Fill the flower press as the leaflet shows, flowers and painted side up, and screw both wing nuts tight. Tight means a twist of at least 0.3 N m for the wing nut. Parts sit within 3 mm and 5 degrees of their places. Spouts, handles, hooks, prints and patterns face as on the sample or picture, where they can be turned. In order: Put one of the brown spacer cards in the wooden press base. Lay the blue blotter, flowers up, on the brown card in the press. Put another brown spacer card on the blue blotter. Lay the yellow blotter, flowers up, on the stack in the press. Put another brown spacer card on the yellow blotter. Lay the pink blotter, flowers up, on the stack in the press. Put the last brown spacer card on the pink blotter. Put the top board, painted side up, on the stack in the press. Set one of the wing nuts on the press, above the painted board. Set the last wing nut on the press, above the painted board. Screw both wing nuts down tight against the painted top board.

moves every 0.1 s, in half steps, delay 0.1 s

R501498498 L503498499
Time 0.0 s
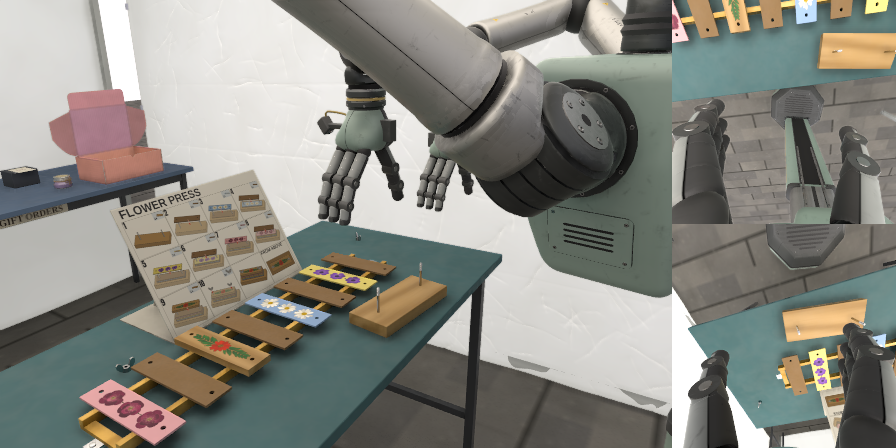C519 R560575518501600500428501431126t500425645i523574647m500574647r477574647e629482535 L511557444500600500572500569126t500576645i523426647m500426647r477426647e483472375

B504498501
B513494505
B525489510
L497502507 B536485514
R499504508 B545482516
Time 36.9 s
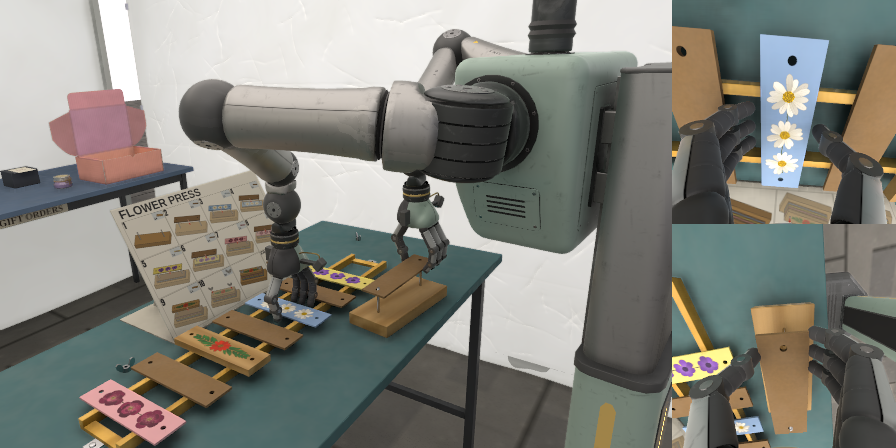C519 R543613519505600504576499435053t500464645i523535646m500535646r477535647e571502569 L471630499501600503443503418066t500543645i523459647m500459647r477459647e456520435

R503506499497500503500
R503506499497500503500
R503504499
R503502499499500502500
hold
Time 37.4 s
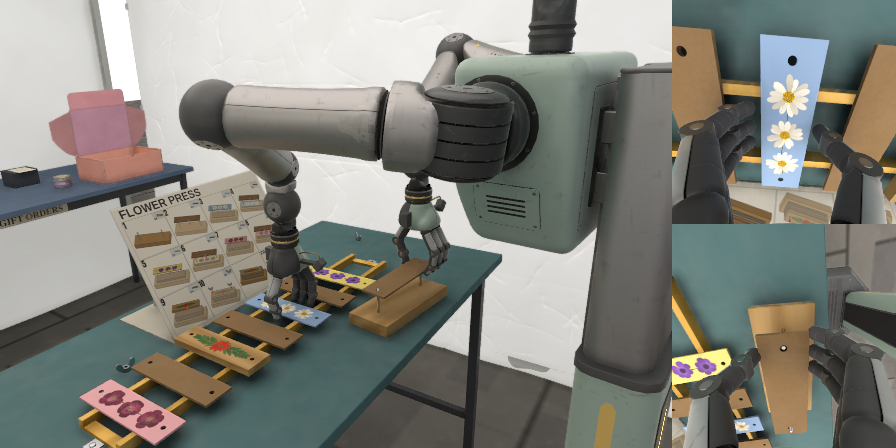C519 R543615519503600501575499434053t500464645i523535646m500535646r477535647e574504571 L471630499501600503443503418066t500543645i523459647m500459647r477459647e456520435

hold
Ri500492500
hold
R502504501497500501500
R502512501497500503500
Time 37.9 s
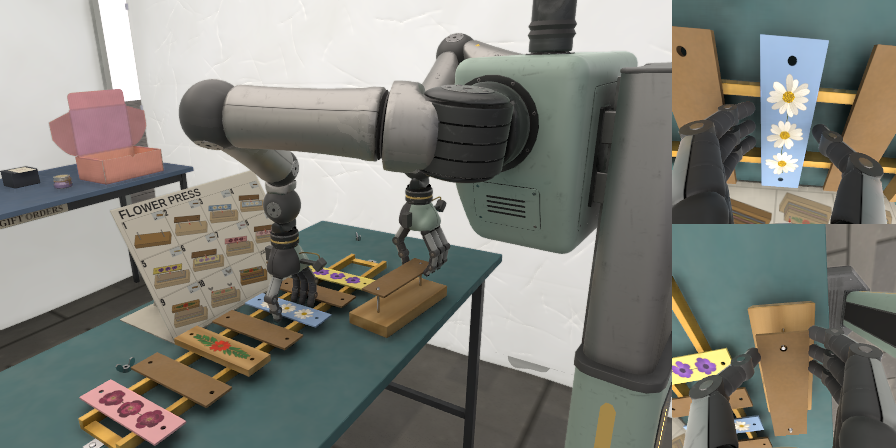C519 R543616519502600501576499434053t500464645i523535647m500535647r477535647e574504572 L471630499501600503443503418066t500543645i523459647m500459647r477459647e456520435

R504516502497500503500
R504514500
R503510497
R502504496
R500502496
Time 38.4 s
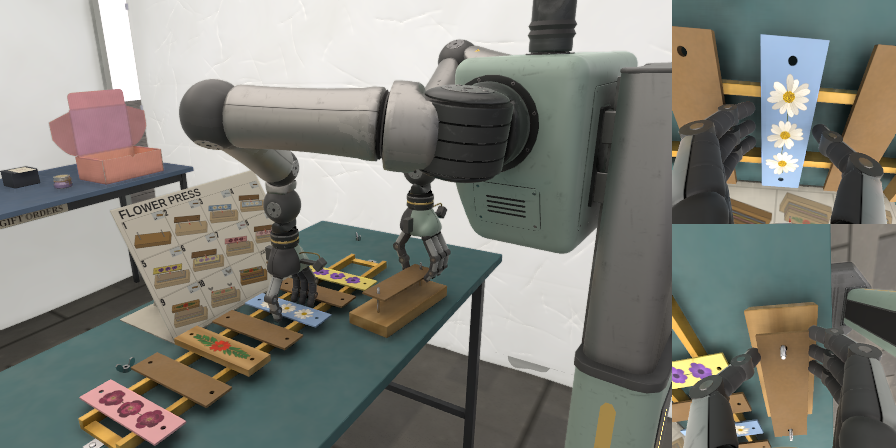C519 R544619519501600499576499435053t500464645i523535647m500535647r477535647e575507573 L471630499501600503443503418066t500543645i523459647m500459647r477459647e456520435

R499502497
hold
R501502503
R502510501501500498500
R503520499
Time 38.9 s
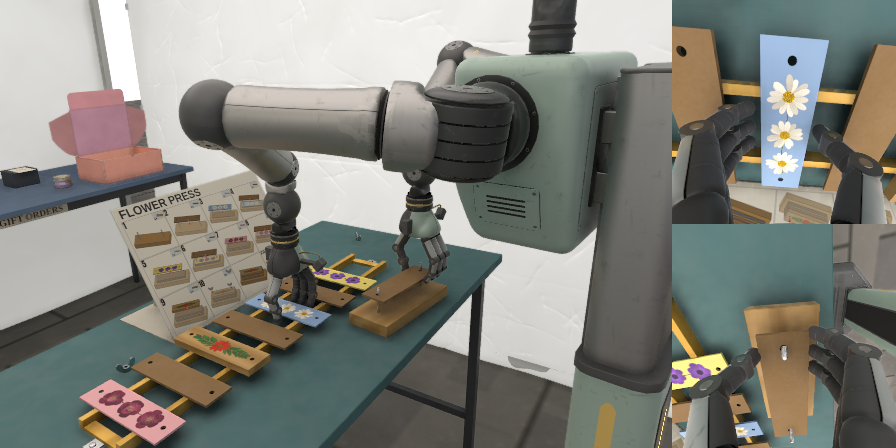C519 R543621520502600499576498435053t500464645i523535647m500535647r477535647e574509573 L471630499501600503443503418066t500543645i523459647m500459647r477459647e456520435

R503526499503500499500
R503526499503500499500
R501520498
R501512498
hold
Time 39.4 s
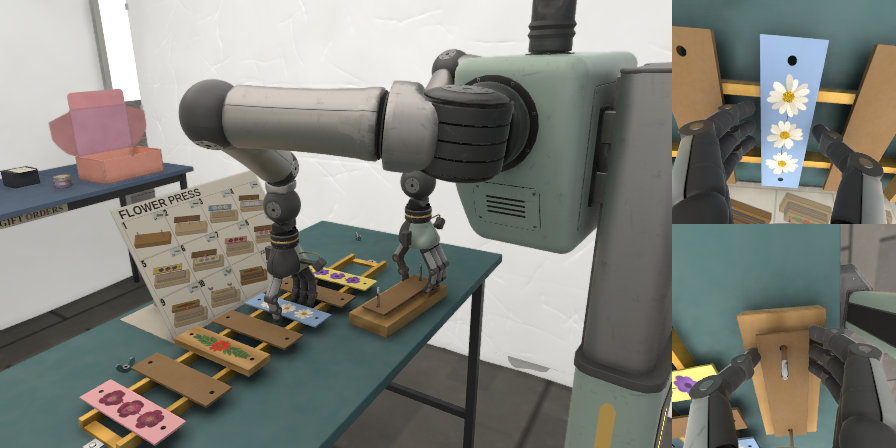C519 R543626520503600500576498435053t500464645i523535647m500535647r477535647e571513572 L471631499501600503443503418066t500543645i523459647m500459647r477459647e456520435

hold
R503502499t500508499i500496500m500496500r500496500 L503500499t500497500i500503500m500503500r500503500
Rt500501500i500500501m500499500r500500501 L503502499t500495500i500505500m500505500r500505500
Rt500499500i500501500m500501500r500501500
Rt500499500i500501500 L500496500t500495500i500505500m500505500r500505500
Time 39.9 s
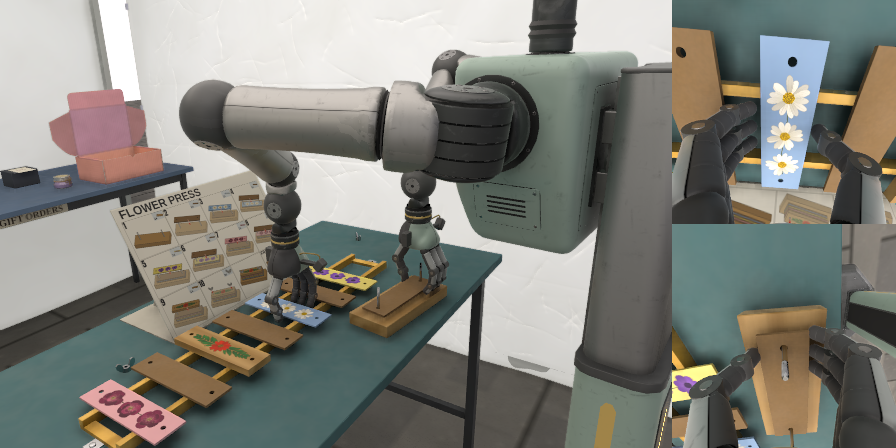C519 R543626519503600501576498435055t500463645i523536648m500536647r477536647e571513572 L471631499501600503443503418060t500540645i523462647m500462647r477462647e456520435

Rt500499500i500501500m500501500r500501500 Lt500495500i500505500m500505500r500505500
Rt500499500i500502500m500501500r500501500 Lt500495500i500505500m500505500r500505500
R503496499t500494500i500506500m500505500r500505500 L503496499t500497499i500501499m500501499r500501499
R503486499t500489500i500510499m500508500r500510499 Lt500492498i500502499m500502499r500502499
R503462499t500487500i500511499m500510500r500512499 Lt500488498i500504499m500504499r500504499
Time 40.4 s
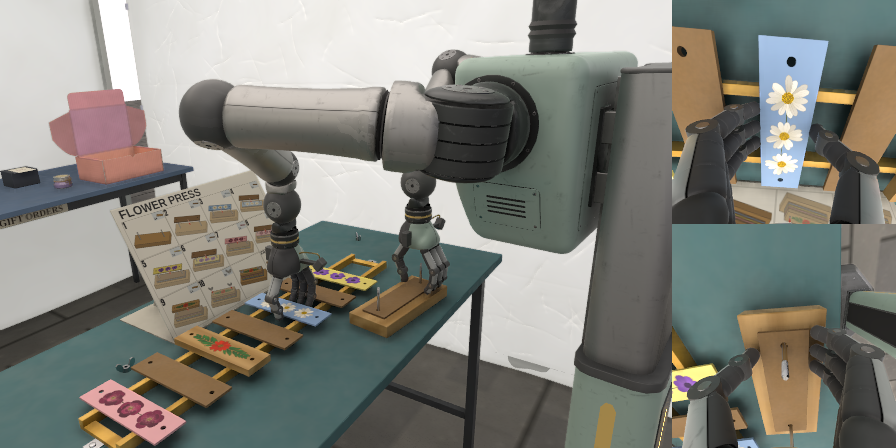C519 R543625519503600500576498435064t500459645i523541647m500541647r477541647e572512572 L471630499501600503443503418055t500537645i523465646m500465646r477465646e456520435

R502440501500498500500t500489500i500509499m500510500r500510500e515450495 Li500505499m500505499r500505499
R498420506500490500500m500506500r500505500 Lt500489498i500507499m500507499r500507499
R490418513500480500500 L501496498
R481446531500462500500 L501482498
R473482545500444500500 L502462501
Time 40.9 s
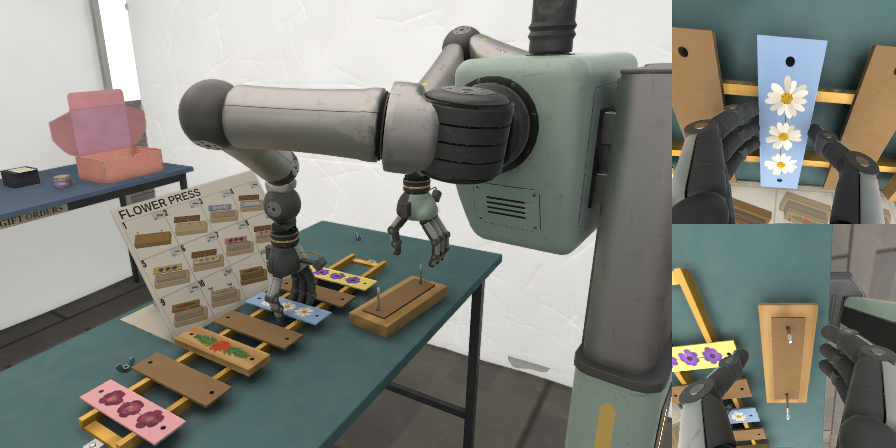C519 R542609522502600501582499443083t500449645i523550646m500549647r477550646e577500572 L471630499501600503443503418054t500536645i523465646m500465646r477465646e456520435

R468500552500438500500 L504432502500502500500
R468502552500436500500e508492501 L508410501500506500500
R468500552500436500500e504490500 L523414501500524500500
R469500550500436500500e501494498 L541432506500546500500
R471502551500436500500e499494497 L549464507498556499500
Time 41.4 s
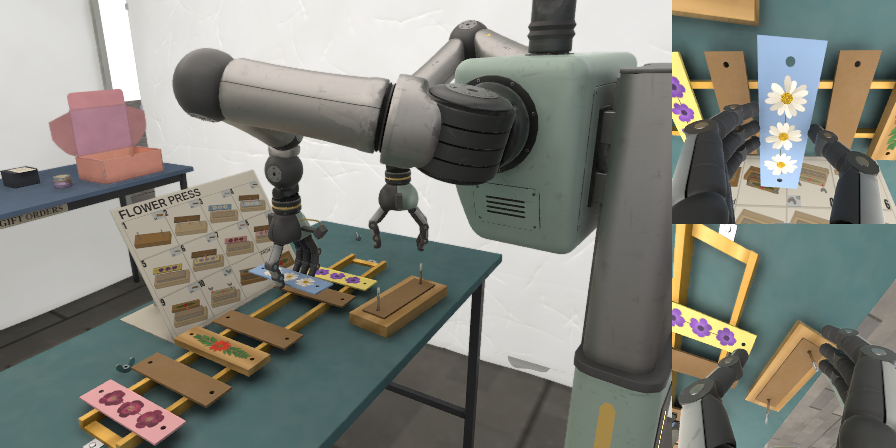C519 R533608536503600501600497498083t500448645i523550646m500549647r477550646e581497573 L475611500501600504433504426054t500536645i523465646m500465646r477465646e456509432

R470502553500434500500 L553488508498560499500
R468500552500436500500 L552500510499562502500e515488536
R469500550500436500500e497514503 L553500508500562500500e519484538
R472500547502440501500e496518505 L553498508498562499500
R476500544502444501500e494518504 L553498507500562500500
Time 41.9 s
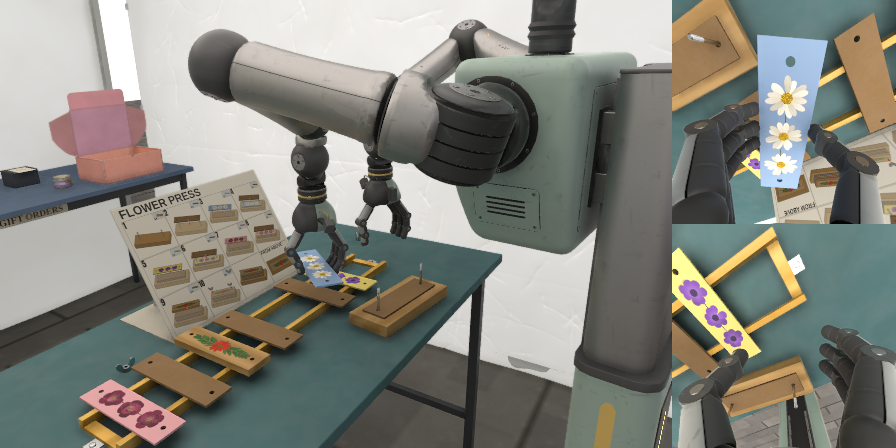C519 R524609550503600502584496555083t500448645i523550646m500549647r477550646e581496572 L488608502502600501403503475054t500536645i523465646m500465646r477465646e460503439

R478498539500452500500e494518504 L553498508500560500500
R482500529500462500500e493514501 L552500506500560500500
R487500521502472501500 L553500508500560500500
R493498512502482501500 L551498508500560500500
R497498503500490500500 L549498507500558500500
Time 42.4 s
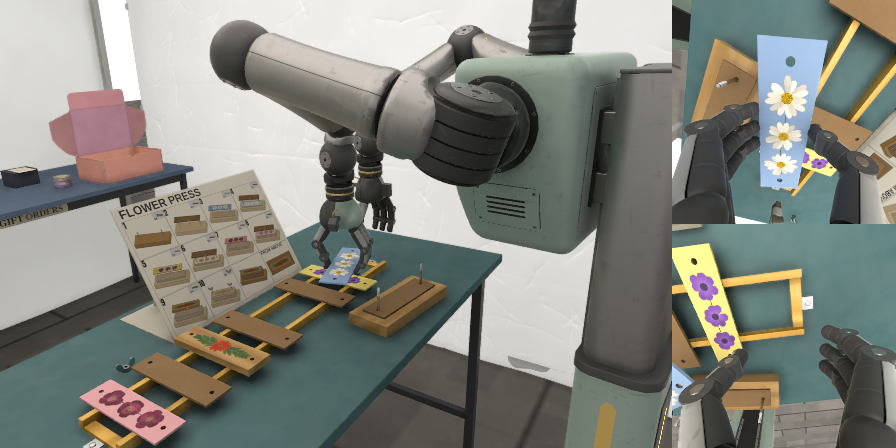C519 R519609559503600503558496581083t500448645i523550646m500549647r477550646e580499573 L503608505502600500405502532054t500536645i523465646m500465646r477465646e466500449

L547500506500552500500
L550502505500542500500
L549506507500528500500
R501498498 L541508506501514498500
L531506504
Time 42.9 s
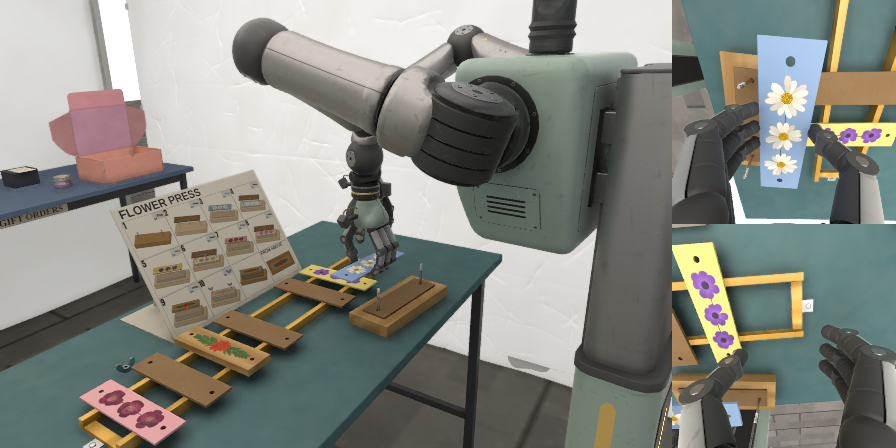C519 R519609559503600503556496583083t500448645i523550646m500549647r477550646e580499573 L515609507502600499424502565054t500536645i523465646m500465646r477465646e472499458

L515502500
L505500498502500501500
hold
hold
hold
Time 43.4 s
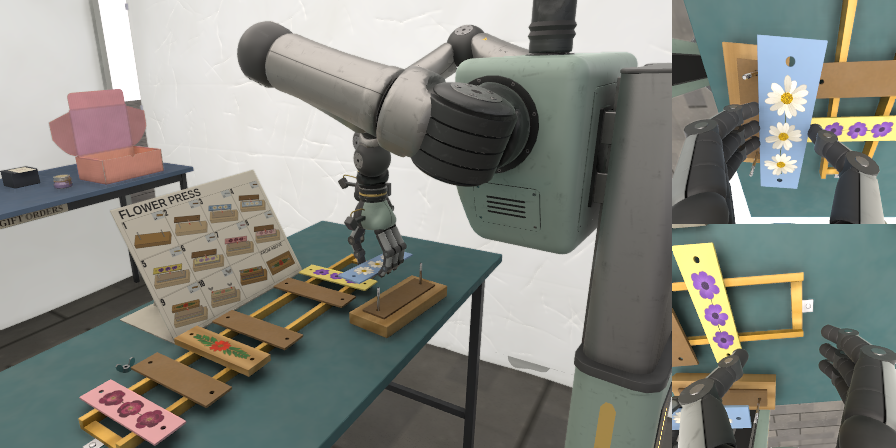C519 R519609559503600503556496583083t500448645i523550646m500549647r477550646e580499573 L518610507502600500425502566054t500536645i523465646m500465646r477465646e474500461

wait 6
R500498496 L500498496
hold
hold
hold
L511500494
L523500490
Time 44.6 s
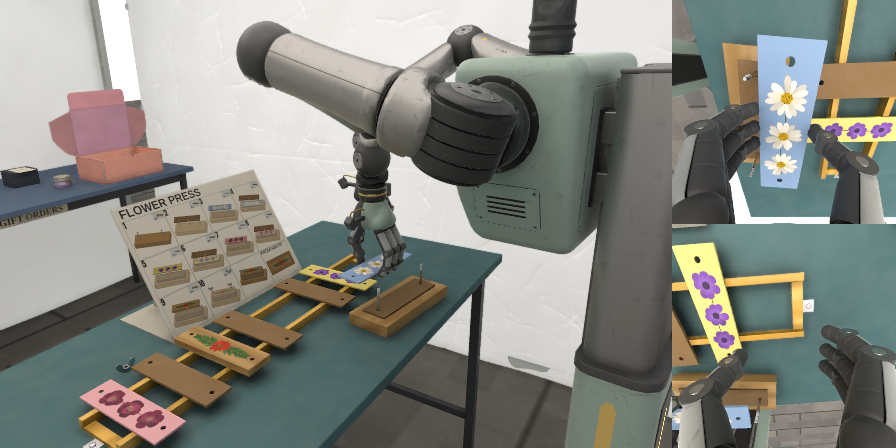C519 R519609559503600503556496583083t500448645i523550646m500549647r477550646e579499573 L518610507502600500425502566054t500536645i523465646m500465646r477465646e474500461

L538500485500502500500
L547502485e516500519
L545504484e516502519
L535504488501500498500e508504512
L523504492
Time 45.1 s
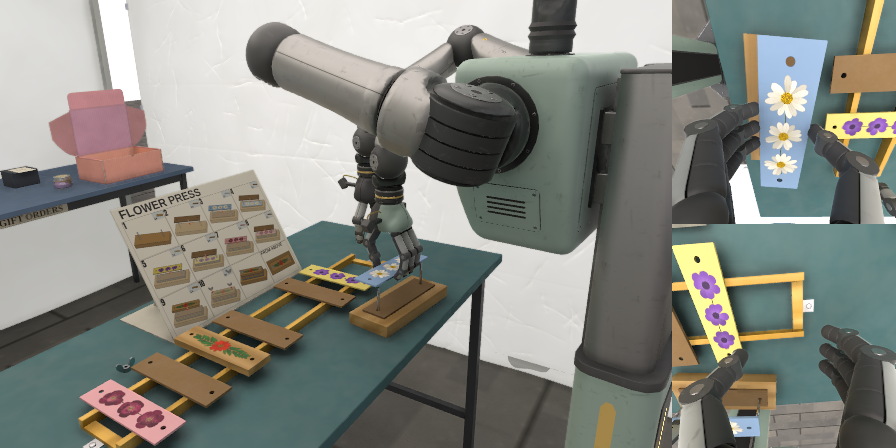C519 R519609559503600503556496583083t500448645i523550646m500549647r477550646e579499573 L528611504502600499425502567054t500536645i523465646m500465646r477465646e477500464

L511506494
L504510495
L502514496
L502516496
L502514496
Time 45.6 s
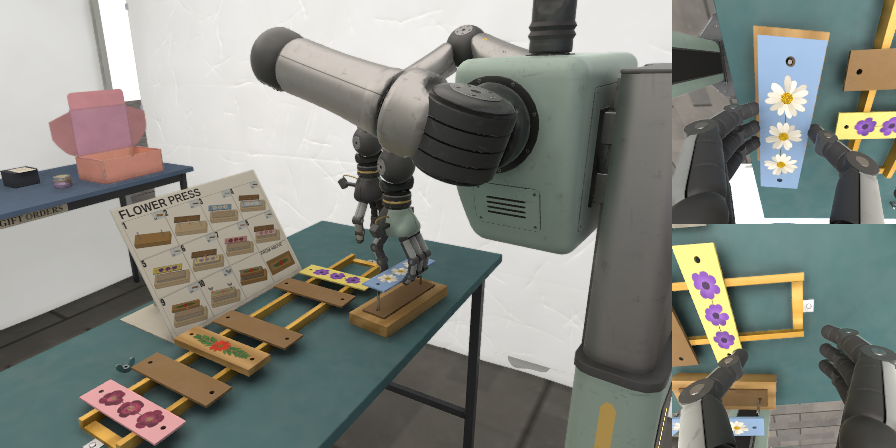C519 R519609559503600503556496583083t500448645i523550646m500549647r477550646e579499573 L531614503503600500425503567054t500536645i523465646m500465646r477465646e478503467

hold
L501502498
hold
hold
L501512498
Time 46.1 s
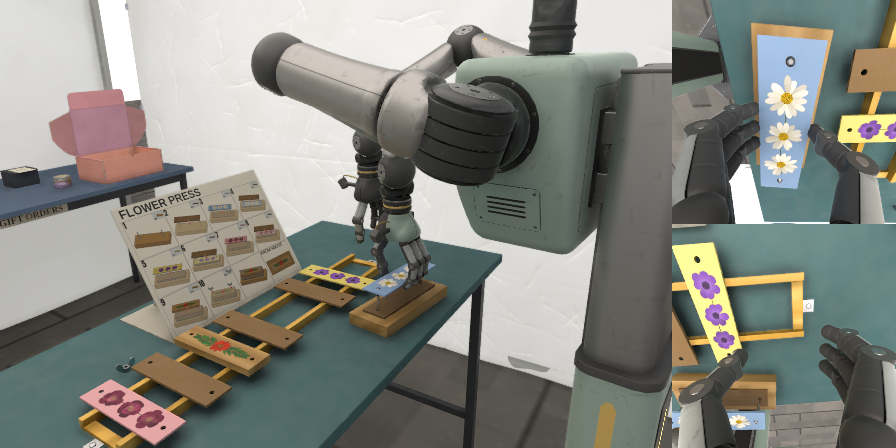C519 R519609559503600503556496583083t500448645i523550646m500549647r477550646e579499573 L531616503503600500425502567054t500536645i523465646m500465646r477465646e478504467

L501522498
L502518496
L502506496
L500502496
L497500497
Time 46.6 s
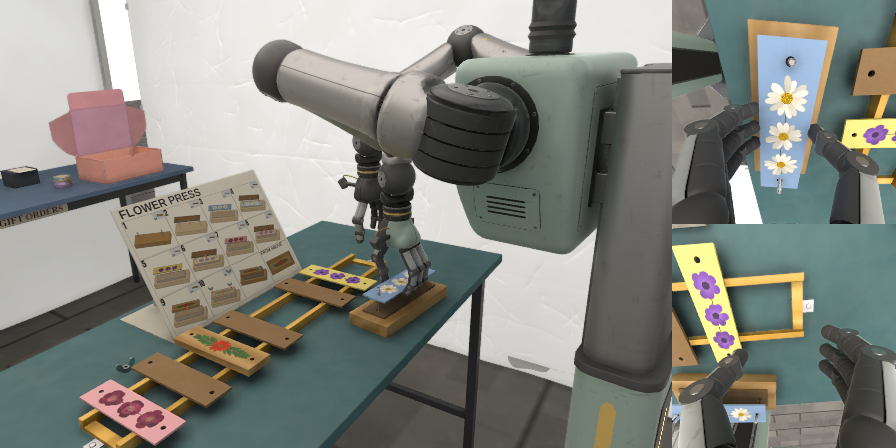C519 R519609559503600503556496583083t500448645i523550646m500549647r477550646e579499573 L531619503503600500425503567054t500536645i523465646m500465646r477465646e478507468

L498500499
L500504500
L501518498
L502532496
L502530496
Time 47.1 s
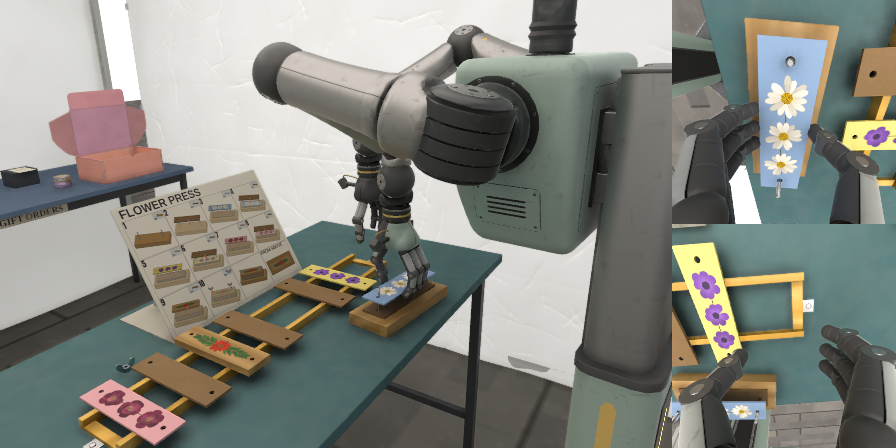C519 R519609559503600503556496583083t500448645i523550646m500549647r477550646e579499573 L531621503503600500425503567054t500536645i523465646m500465646r477465646e478508468

L501520498
L501510498
hold
hold
Lt500492499i500505500m500505500r500505500
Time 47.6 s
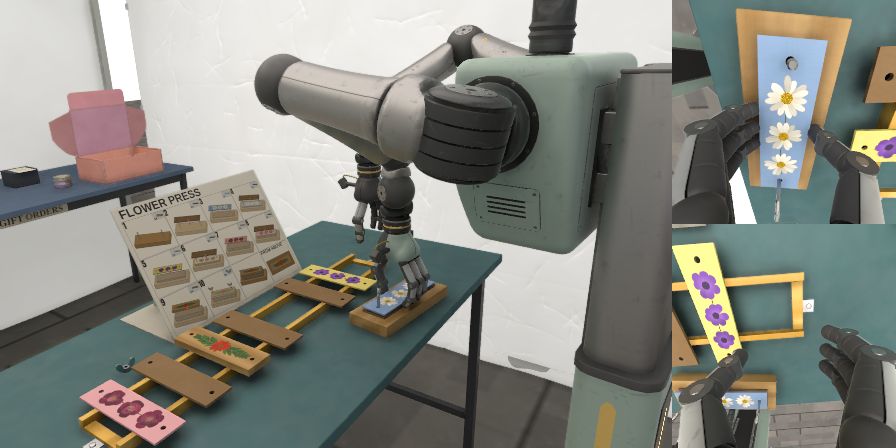C519 R519609559503600503556496583083t500448645i523550646m500549647r477550646e579499573 L531627503503600500425502567054t500536645i523465647m500465647r477465647e478512470

L501500498t500497500i500502500m500502500r500502500
Lt500501500i500499500m500499500r500499500
hold
Lt500501500i500499500m500499500r500499500
Lt500501500i500499500m500499500r500499500
L500494496t500503500i500497500m500497500r500497500
L500484496t500508500i500494500m500494500r500494500
L501462498t500511500i500491500m500491500r500491500
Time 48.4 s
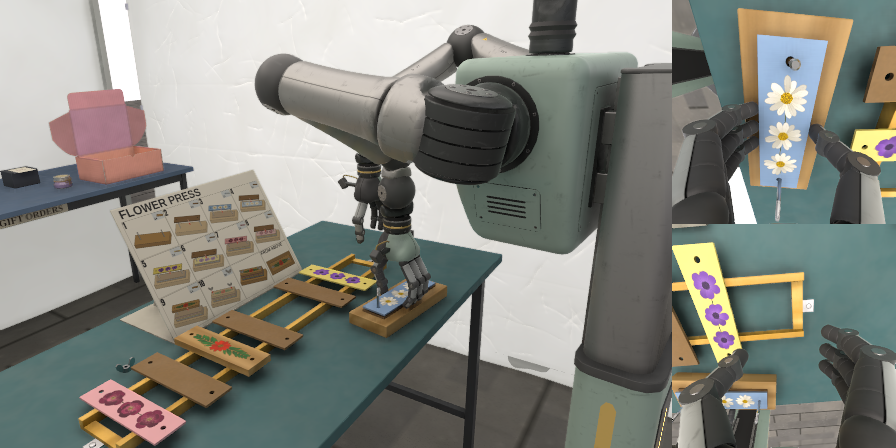C519 R519609559503600503556496583083t500448645i523550646m500549647r477550646e579499573 L531626502503600500425502567059t500539645i523462647m500462647r477462647e478511469

L499442497500498500500t500512500i500489500m500489500r500489500e501458487
L484424491500486500500e488444467
L464420483500472500500
L441446474500456500500
L427478468498444499500t500501500
